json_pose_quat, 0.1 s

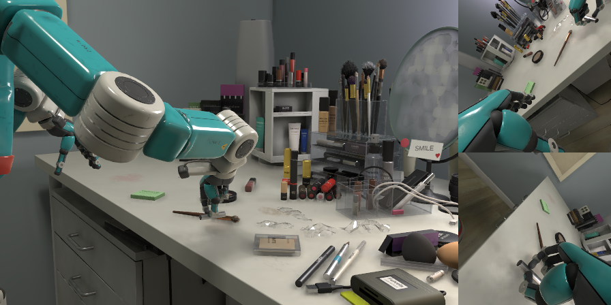R 310 -253 772, -1 0 -100, 51 86 0, 1, tips 11 21 72, 13 35 74, 4 29 43, -7 27 39, -14 27 35. L 206 -31 839, 0 0 -100, -100 0 0, 63, tips 10 8 81, 14 -69 82, 3 -70 83, -8 -70 80, -19 -69 68. Camera -259 -785 1008, 75 64 -16, 65 -76 0
{"right": {"position": [0.310, -0.253, 0.772], "rotation": [0.003, -0.267, -0.964, 0.001], "gripper": 0.001, "thumb": [0.011, 0.021, 0.072], "index": [0.013, 0.035, 0.074], "middle": [0.004, 0.029, 0.043], "ring": [-0.007, 0.027, 0.039], "little": [-0.014, 0.027, 0.035]}, "left": {"position": [0.206, -0.031, 0.839], "rotation": [0.000, -0.707, 0.707, 0.001], "gripper": 0.063, "thumb": [0.010, 0.008, 0.081], "index": [0.014, -0.069, 0.082], "middle": [0.003, -0.070, 0.083], "ring": [-0.008, -0.070, 0.080], "little": [-0.019, -0.069, 0.068]}}

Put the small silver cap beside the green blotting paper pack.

{"right": {"position": [0.321, -0.219, 0.778], "rotation": [0.003, -0.220, -0.975, 0.001], "gripper": 0.000, "thumb": [0.012, 0.027, 0.070], "index": [0.013, 0.029, 0.070]}}
